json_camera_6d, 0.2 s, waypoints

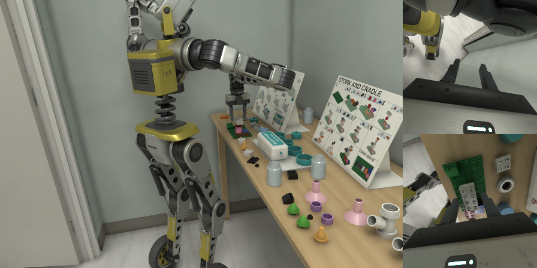R 185 -83 1491, 9 93 36, 99 -13 10, 52. L -197 -333 1474, -54 82 19, -66 -55 51, 46. Base. Camera 552, -9 -93 -36
{"right": {"position": [0.185, -0.083, 1.491], "rotation": [-0.139, -0.344, 0.929, 0.987, -0.129, 0.099], "gripper": 0.052}, "left": {"position": [-0.197, -0.333, 1.474], "rotation": [-0.521, -0.145, -0.841, -0.663, -0.552, 0.506], "gripper": 0.046}, "base": [0.000, 0.000, 0.000]}

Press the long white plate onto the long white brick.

{"right": {"position": [0.186, -0.121, 1.496], "rotation": [-0.061, -0.353, 0.934, 0.994, -0.101, 0.026], "gripper": 0.052}, "left": {"position": [-0.198, -0.333, 1.474], "rotation": [-0.521, -0.145, -0.841, -0.663, -0.552, 0.506], "gripper": 0.046}, "base": [0.000, 0.000, 0.000]}
